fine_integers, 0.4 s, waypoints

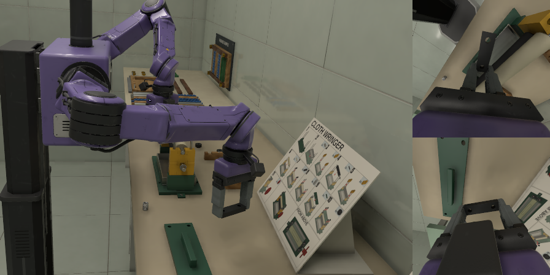R 421 -398 124, 0 -1 -100, 89 45 0, 75. L 292 43 164, 0 -1 -100, 87 48 -1, 23. Base. Camera 146 -1285 605, 21 92 -32, 98 -19 8
42112,-39828,12418,16500,26663,-75,7523,29236,4345,16414,15934,27052,-154,2274,0,0,0

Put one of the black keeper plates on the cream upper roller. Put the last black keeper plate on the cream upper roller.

39911,-29789,18355,18346,25557,36,6504,33784,11035,24569,8741,30249,27,0,15,1,-6
